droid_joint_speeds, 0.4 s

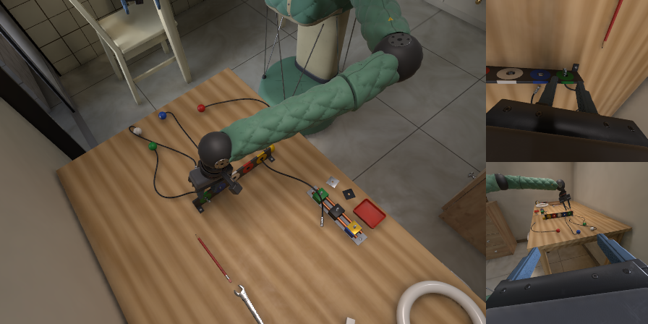R joints 33 68 -28 122 -53 36 -59, 680 -247 948, 35 92 -16, 93 -32 18, 110. L joints 99 53 -104 74 -80 67 102, 965 482 828, 27 -15 -95, 95 -11 28, 36. Torso joints 477. Camera 1079 892 1642, -27 -43 -86, -74 66 -10

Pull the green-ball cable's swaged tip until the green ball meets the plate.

[0.00, 0.00, 0.00, 0.00, 0.00, 0.00, 0.00, 0.00, -0.22, 0.14, 0.26, -0.11, 0.64, -0.19, -0.63, 0.68, -0.002]
